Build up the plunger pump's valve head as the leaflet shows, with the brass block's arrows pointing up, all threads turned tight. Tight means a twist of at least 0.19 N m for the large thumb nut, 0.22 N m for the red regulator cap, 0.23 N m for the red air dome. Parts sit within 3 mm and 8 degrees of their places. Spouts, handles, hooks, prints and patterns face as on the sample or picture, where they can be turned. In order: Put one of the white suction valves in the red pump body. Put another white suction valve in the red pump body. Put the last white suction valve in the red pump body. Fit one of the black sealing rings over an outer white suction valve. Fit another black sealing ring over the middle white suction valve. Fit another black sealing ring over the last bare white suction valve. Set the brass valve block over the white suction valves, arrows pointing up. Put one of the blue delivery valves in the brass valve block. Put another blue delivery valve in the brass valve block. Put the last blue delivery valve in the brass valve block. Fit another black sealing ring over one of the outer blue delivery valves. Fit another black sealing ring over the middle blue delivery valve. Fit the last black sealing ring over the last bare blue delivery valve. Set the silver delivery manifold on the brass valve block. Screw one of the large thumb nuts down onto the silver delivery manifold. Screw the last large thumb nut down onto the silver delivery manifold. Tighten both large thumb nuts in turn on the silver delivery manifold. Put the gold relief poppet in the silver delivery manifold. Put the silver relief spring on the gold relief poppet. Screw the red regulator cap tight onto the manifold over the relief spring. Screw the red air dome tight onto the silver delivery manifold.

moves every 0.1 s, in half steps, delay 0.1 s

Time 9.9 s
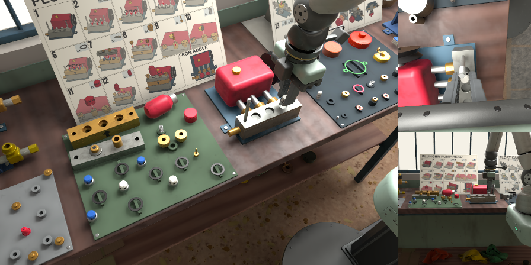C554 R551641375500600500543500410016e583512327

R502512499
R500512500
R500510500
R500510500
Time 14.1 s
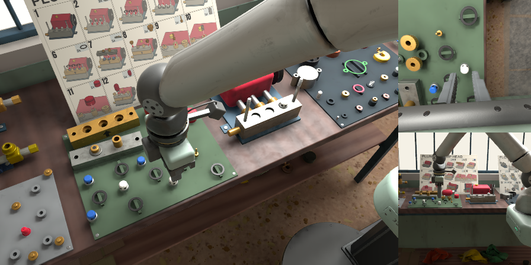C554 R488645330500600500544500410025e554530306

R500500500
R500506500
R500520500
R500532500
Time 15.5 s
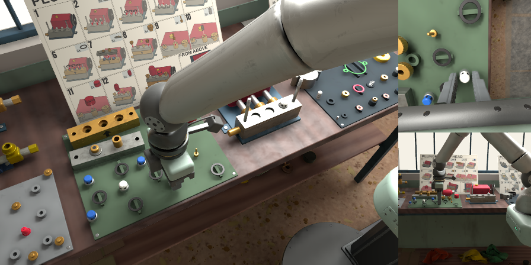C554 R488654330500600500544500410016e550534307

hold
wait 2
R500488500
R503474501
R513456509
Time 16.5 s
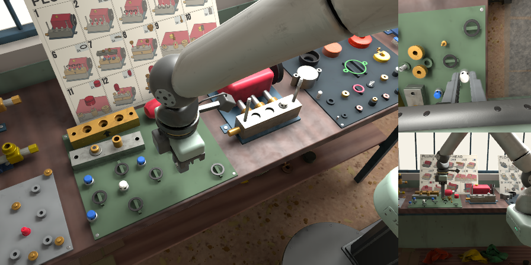C554 R495640336500600500544500410016e562523310

R569450550
R567454550
R568454552
R570456551
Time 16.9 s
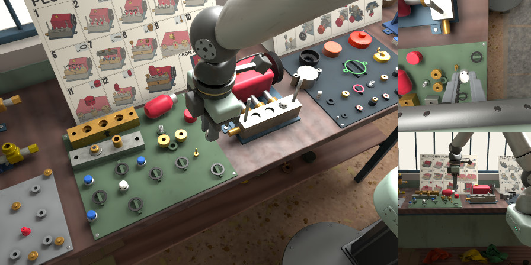C554 R510629347500600500544500410016e576514314

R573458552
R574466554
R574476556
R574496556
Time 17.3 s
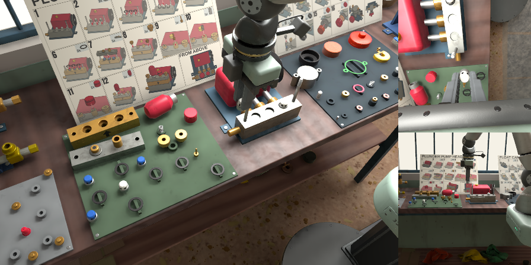C554 R527621359500600500544500410016e588509317

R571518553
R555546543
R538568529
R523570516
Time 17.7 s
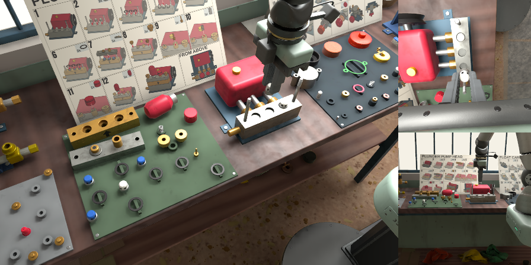C554 R541627369500600500544499410016e587510322

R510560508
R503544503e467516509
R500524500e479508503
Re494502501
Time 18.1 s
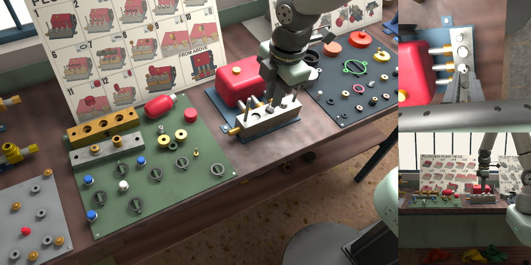C554 R543639371501600500544499410014e581513325

hold
R500500500500500500512
R502500504497494503500
R505500506493484508500
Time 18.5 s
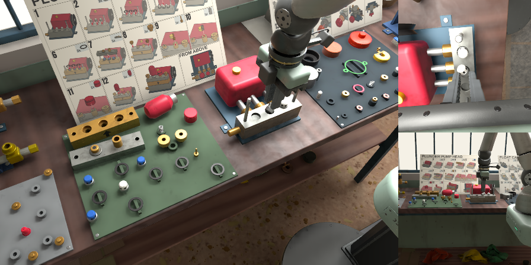C554 R543640371500600500545500411026e581513325

R506498508490478511500
R506498508490474511500
R506500508491474513500
R505500506489474514500
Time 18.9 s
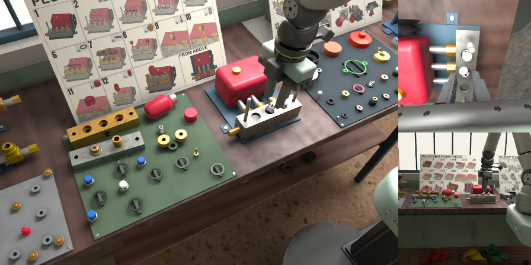C554 R544639373493599492560498420026e585512331

R505502506490472516500
R505506506490474516500
R503512503493484510500
R500518500
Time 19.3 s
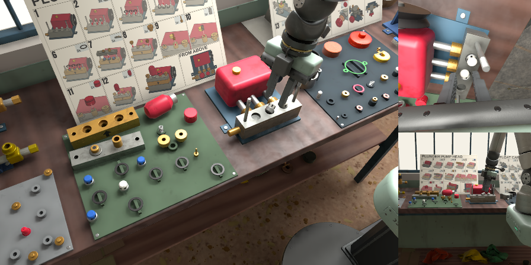C554 R545640374485597483573499432026e587513337

R498520496500498500500
R498516496
R499510498
hold
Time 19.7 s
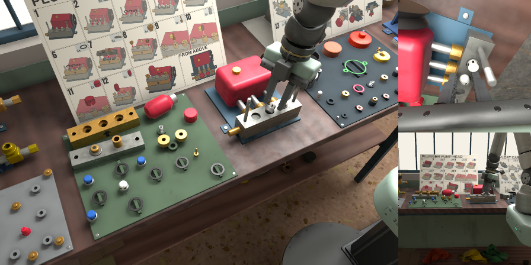C554 R545644373484597481576500434026e585515340

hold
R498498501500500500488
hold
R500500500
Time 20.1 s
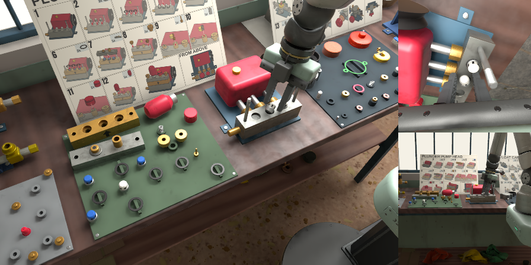C554 R545644374484597481576500434016e585515340

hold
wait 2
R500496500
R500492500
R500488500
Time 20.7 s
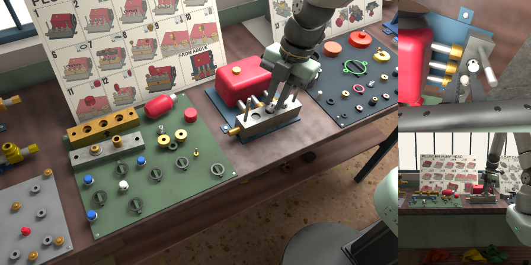C554 R545643373484597481575500434016e585515339

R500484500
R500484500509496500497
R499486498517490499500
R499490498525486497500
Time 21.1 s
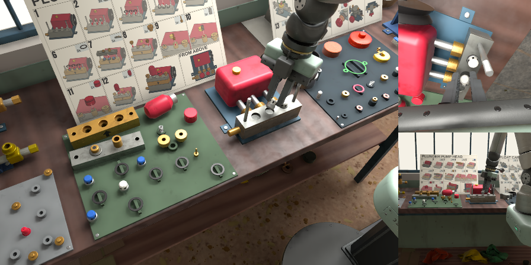C554 R545640373485598487578504437017e588512335

R498496501531482495500
R497500499534480493500
R497500499538478491500
R497500499541478488500
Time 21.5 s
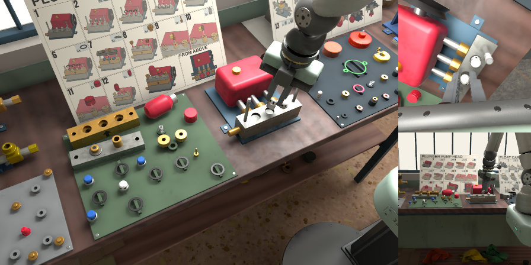C554 R544640373490599511587514452016e588510326

R497500499542476485500
R497500497541476483500e465508430
R497500497539478484500
R497500499538478482500e446526406
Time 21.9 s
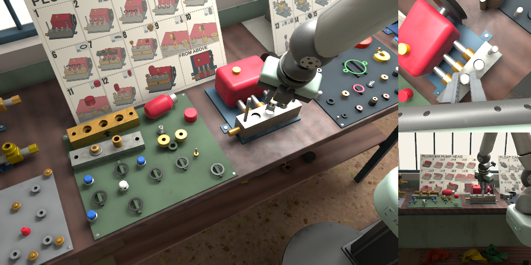C554 R544640373497592539595515473016e580512310

R497500497537478481500
R497500497535482481500
R497498497531486481500
R497498497526488484500
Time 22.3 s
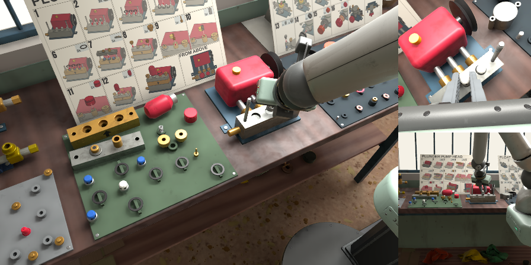C554 R543639372502579562599505490016e568522286

R497498499521490488500
R499500498512494492500
hold
hold
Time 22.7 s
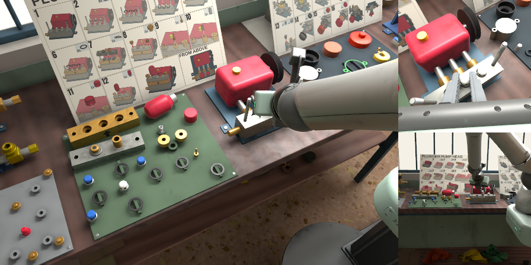C554 R543639372503572569600500495016e564529276

hold
hold
R500502500498500501500
R499506498496500502500
R502510499
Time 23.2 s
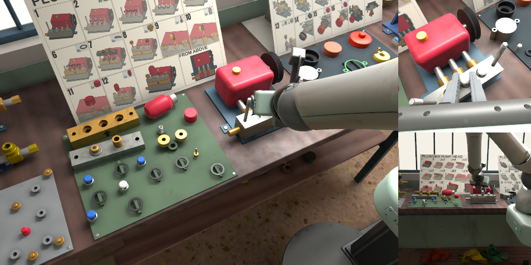C554 R543640372503572569600500495016e564529277

R502510499
R500510500
R500510500
R500510500499502498500
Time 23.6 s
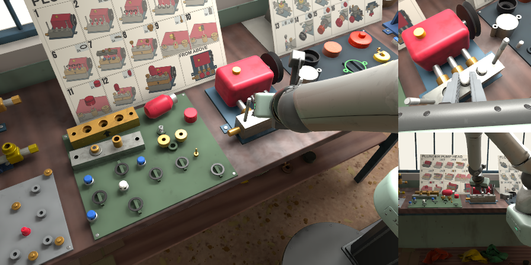C554 R543642372503573568600501495016e562530277

R500508500
R500500500500500500500
hold
hold
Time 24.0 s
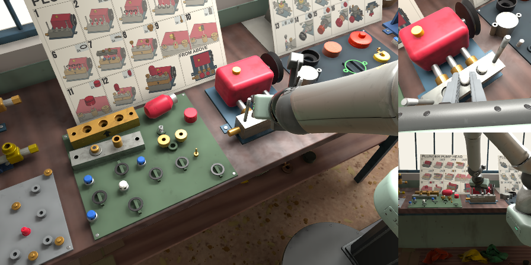C554 R543643372504573568600500494016e562531277

hold
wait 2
R500500500500500500509
hold
hold
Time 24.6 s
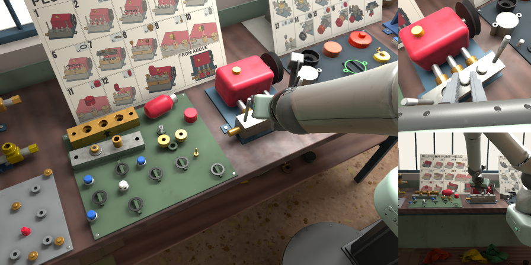C554 R543643372504573568600500494025e562531277

R500492500
R500480500
R497460499497502503500
R494442496494506505500
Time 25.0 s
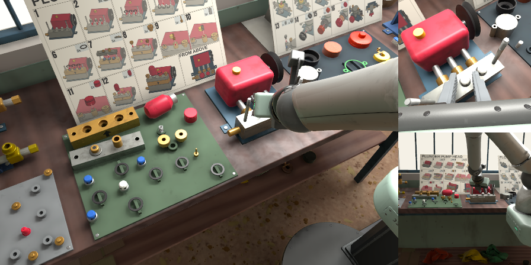C554 R543639372504573568600500494025e567525280

R480430490489512510500
R462424480485518516500
R441440468483520516500
R423464458482522517500
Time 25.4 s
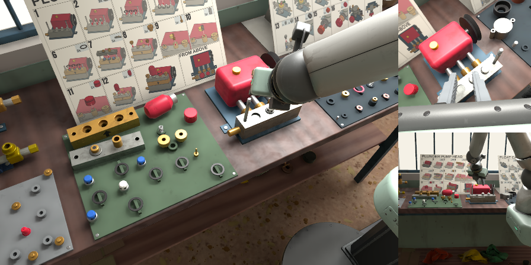C554 R537624368503580560598509483025e584512294

R412488453480526518500
R411506451477528517500
R409522452477530517500
R412530453477530517500e439534497
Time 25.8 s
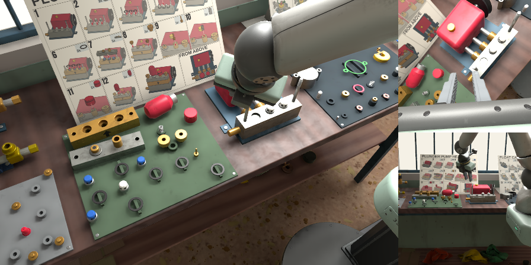C554 R517622358503589546591517462025e576515296

R414530452476532515500
R413530450475532514500
R412532453475532514500
R412532453476532511500
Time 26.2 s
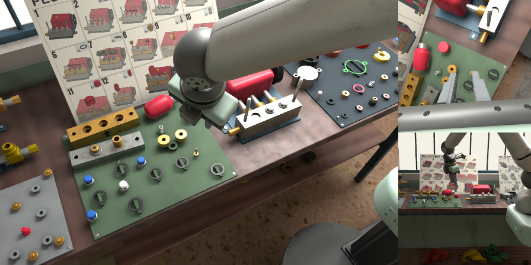C554 R498629347502596528576517438025e563524297

R414532452477532508500
R415534454477530508500
R415534455479528507500
R419534458482526504500
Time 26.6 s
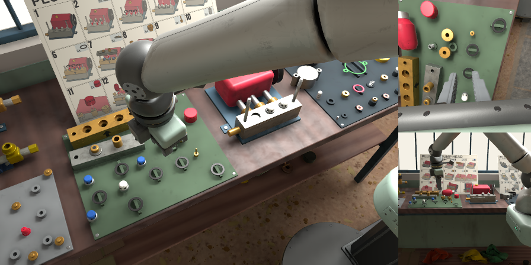C554 R478636336501599511558509419025e550535300

R430532462486520502500
R445530471490516502500e462550500
R463524482494510501500
R479520488496504502500
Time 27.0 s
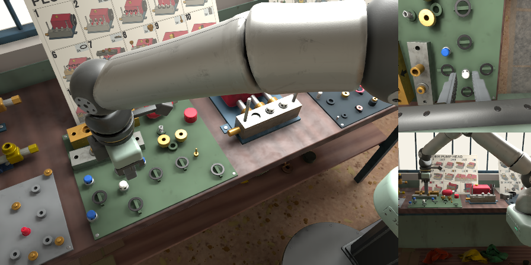C554 R464643328500600501545501411025e541547301

R491512495
R497504499
hold
hold
